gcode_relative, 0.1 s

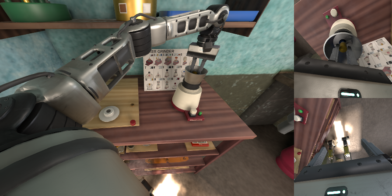R 376 -145 257, 0 0 -100, 0 -100 0, 110. L 587 172 214, 1 0 -100, -13 99 0, 24. Head 42 42. Camera 102 56 436, 56 50 -66, 66 -75 0

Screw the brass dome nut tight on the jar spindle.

T2 G91 G1 X0.0 Y0.1 Z0.0 A-0.3 B0.0 C-0.2 S19.2
